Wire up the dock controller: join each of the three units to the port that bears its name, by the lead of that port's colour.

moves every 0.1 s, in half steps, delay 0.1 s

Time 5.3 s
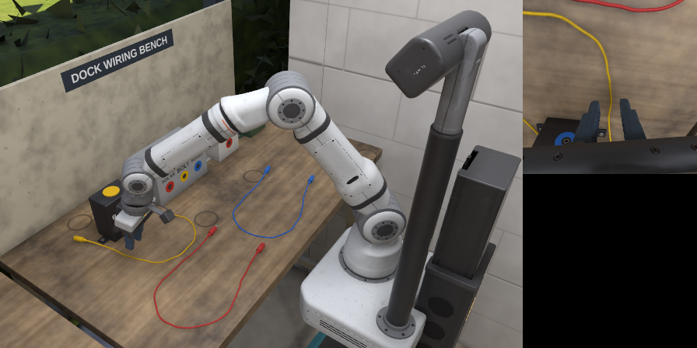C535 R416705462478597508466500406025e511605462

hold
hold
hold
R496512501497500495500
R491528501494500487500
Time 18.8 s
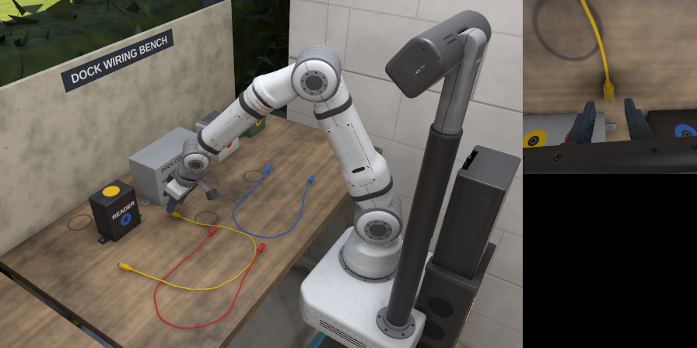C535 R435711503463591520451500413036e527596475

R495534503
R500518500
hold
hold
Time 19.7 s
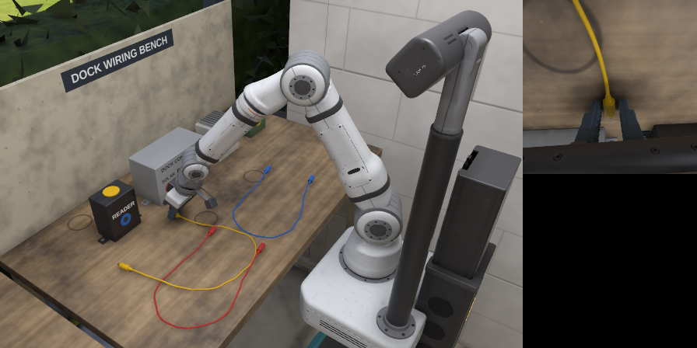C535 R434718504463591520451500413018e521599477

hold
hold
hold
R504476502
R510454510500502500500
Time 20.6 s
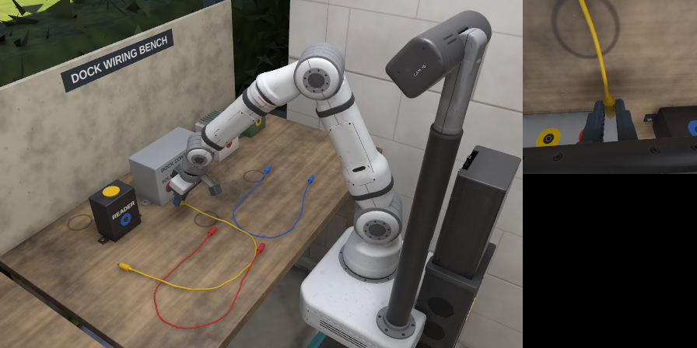C535 R439708509464591522449500414013e530595477

R554498575501508502500
R536502574
R508504562502504499500
R487504545
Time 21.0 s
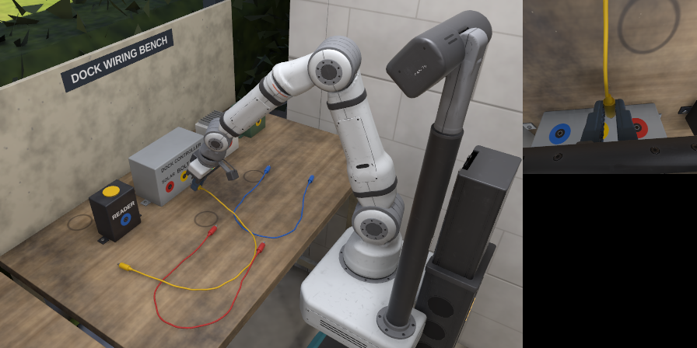C535 R450706523464590524444500417013e536593481

R484504523
hold
hold
hold
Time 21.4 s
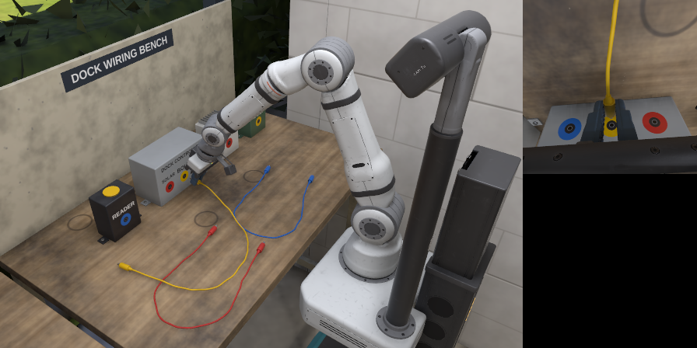C535 R448707529465590525443501418013e533594483

R495500503
R490500507498500501500
R488500508
R488500508
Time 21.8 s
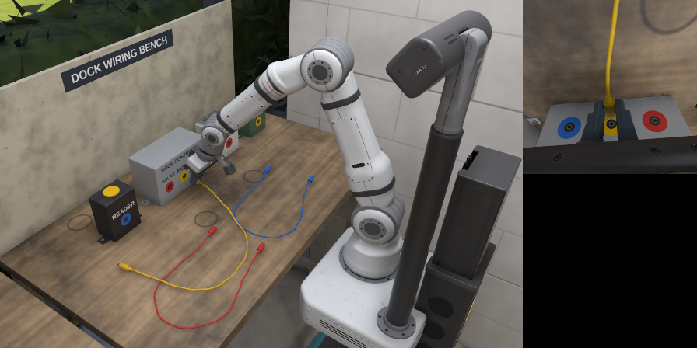C535 R447707530465590524444500417013e533595484

R488500508
R487500509
R487500509
R490500507
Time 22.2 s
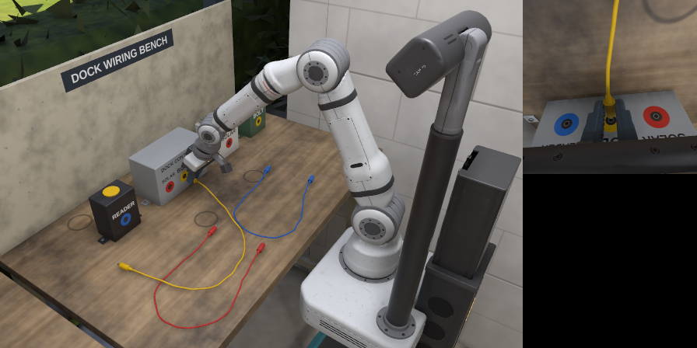C535 R445707532465590524444500417013e531596485

R491500508
R488498508
R487498509
R485498510
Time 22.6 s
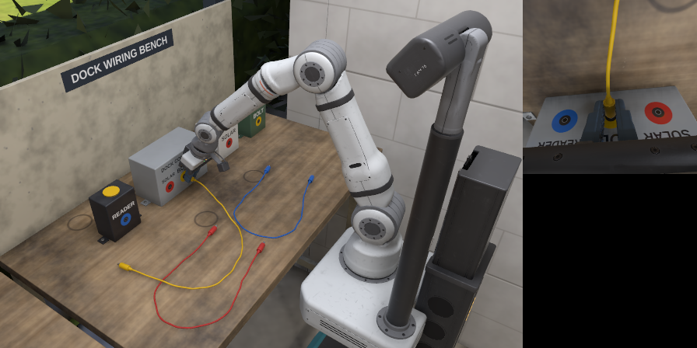C535 R443707533465591524443500418013e529597486

R483500511
R482500512
hold
hold
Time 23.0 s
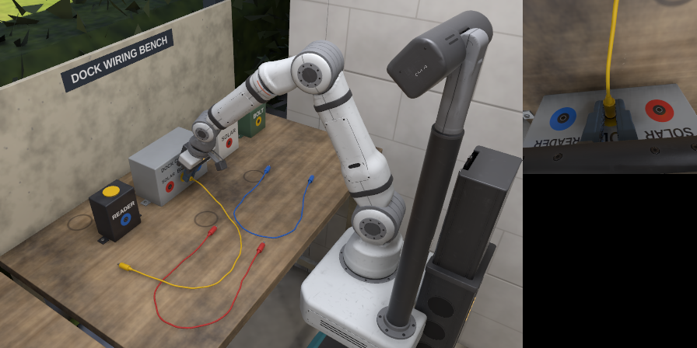C535 R442707534466591523443500418013e528598487

R492498506
R497498502
R500498500
R503498498
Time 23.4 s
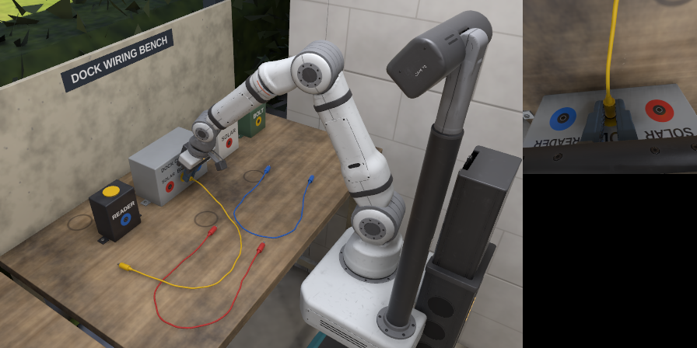C535 R442707534466591523443500418013e528597487

hold
hold
R502498499500500500519
hold
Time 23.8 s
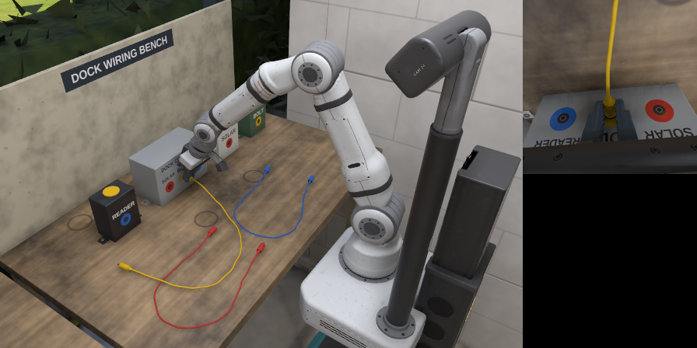C535 R442707534464590524443500418013e529597486

R500498500
hold
hold
hold
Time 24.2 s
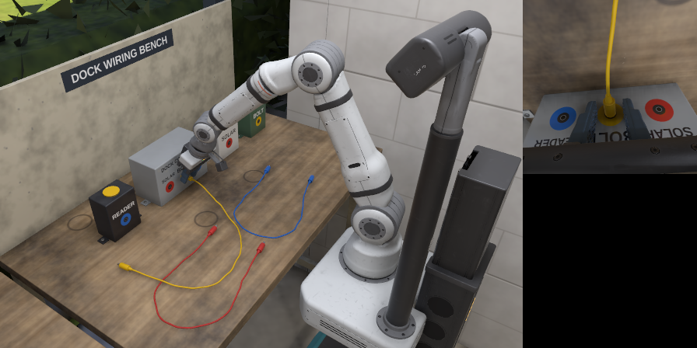C535 R442707534464590524443500418032e529597486

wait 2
R509478489500514500500
R520456476500530500503
R528448456500544500500
R531458442499554498500
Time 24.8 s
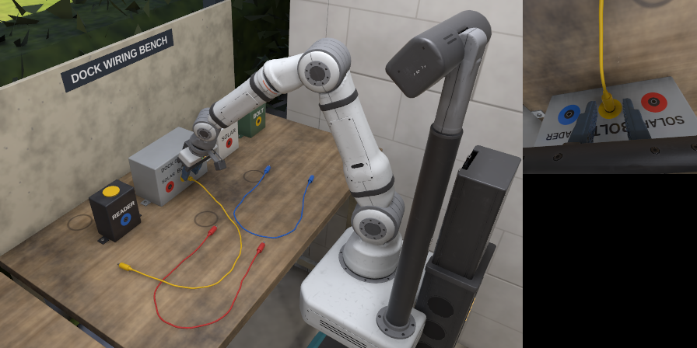C535 R444701531468590529433500426035e531595484

R528474435499560498500
R526484431500562500500
R524496433498564501500
R523500431497564499500
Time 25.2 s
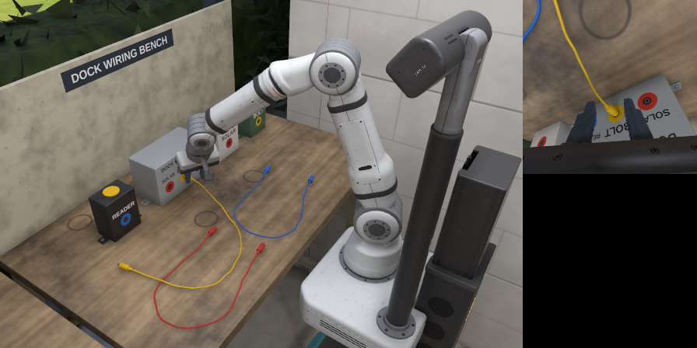C535 R450696517483590540408500460035e536592475

R521504432497564499503
R522504429499562498500
R524506428499562498500
R526508424498562501500
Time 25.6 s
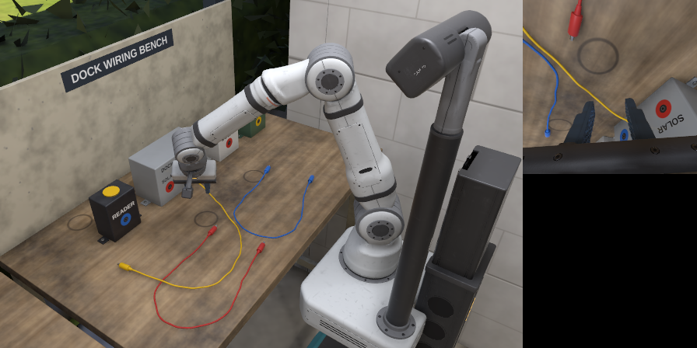C535 R455696503502590543400500504038e532593470

R527516419498560501500
R527522419499554498500
R521526432499534498500
R518526452498514501500
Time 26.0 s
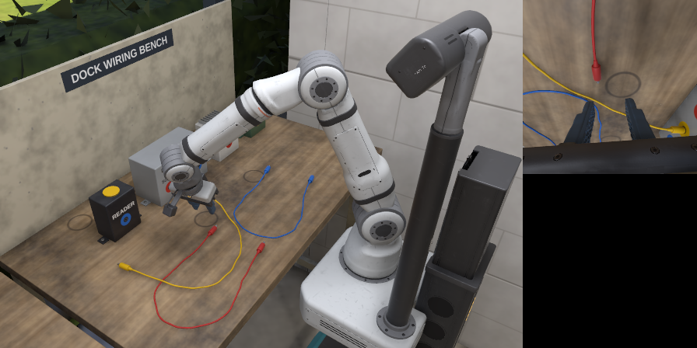C535 R460700487519590539410500543038e527595466

R511516473498504501500
hold
hold
hold
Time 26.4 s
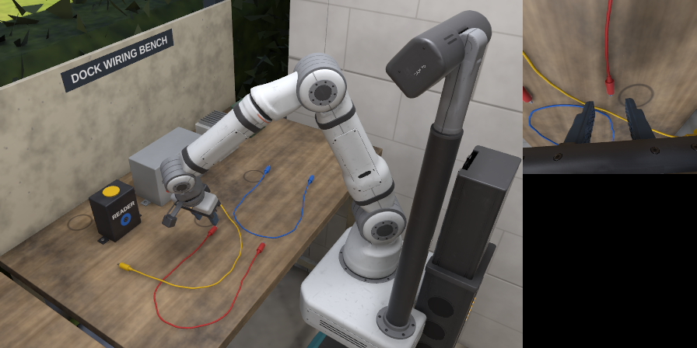C535 R461703482519591538411500546038e526596464

R504518509
R507538517
R507552522
R508556519
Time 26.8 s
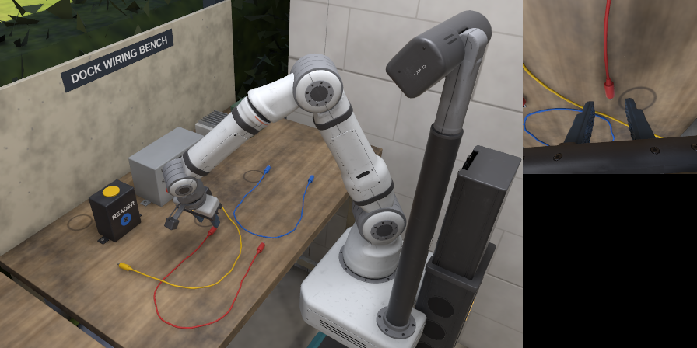C535 R462708484520591537411500546038e525597464

R506548513
R502536506
R501518502
hold
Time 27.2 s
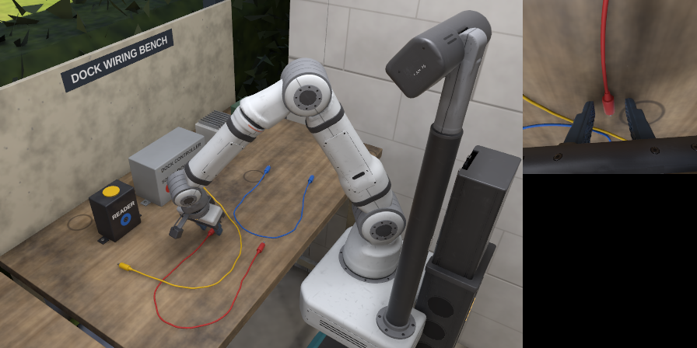C535 R463717486520591537411500546038e520599465

hold
R500498500500500500462
hold
hold
R500500500
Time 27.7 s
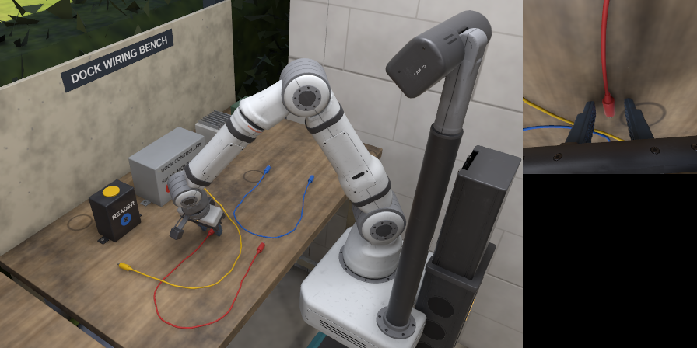C535 R463717486520591537411500546032e519599465

hold
hold
hold
hold
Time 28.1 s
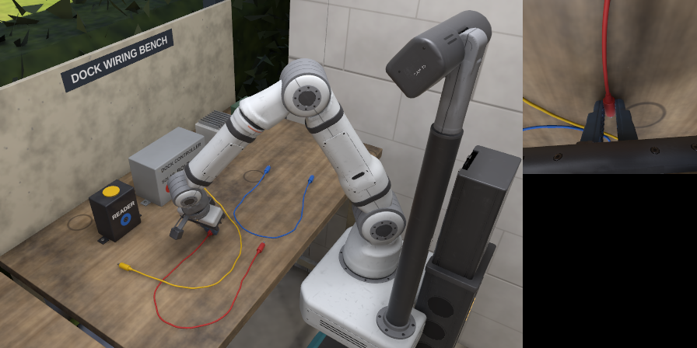C535 R463717486520591537411500546013e519599465

R498478501500486500500
R496456505500470500500
R492442513500454500500
R484444523500446500500
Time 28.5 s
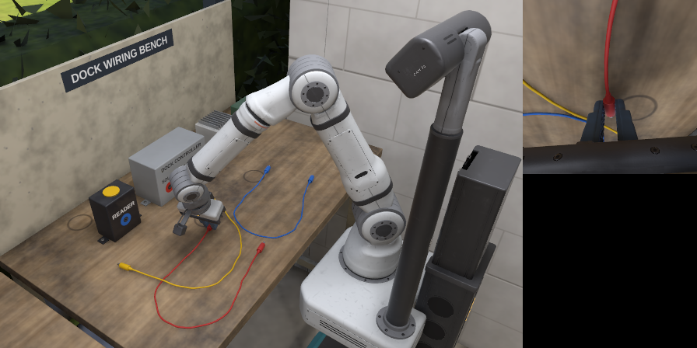C535 R463711487514591540406500533013e523597465

R477454533500442500500
R471466539501440502500
R469480543501440502500
R467490544500438500500
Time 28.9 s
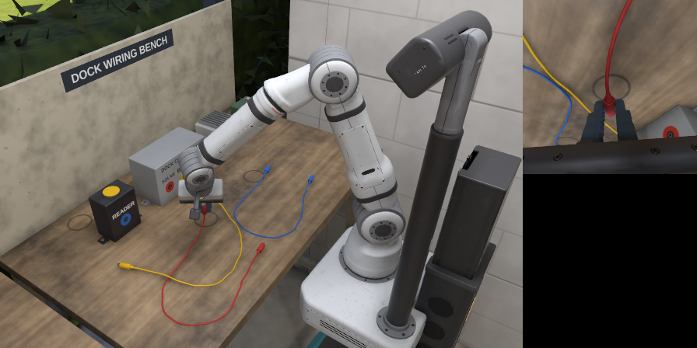C535 R458703494496591542400500491013e533593467

R467496547500438500500
R465500548500440500500
R464504546500440500500
R460506547501440502500
